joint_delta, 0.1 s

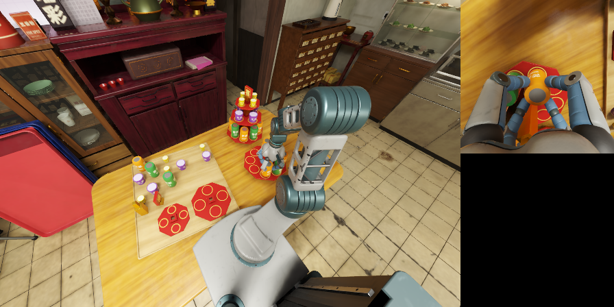R joints 83 -55 5 139 0 36 -49, 306 -286 875, 0 0 -100, 94 35 0, 46, tips 0 -32 157, 32 0 157, 0 33 157, -33 0 157. Torso joints 579. Base. Camera 5 124 1545, 54 -32 -78, -51 -86 0

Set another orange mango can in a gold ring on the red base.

R530458522486500491512485t500511496i486501495m499483493r516500495 B500500500
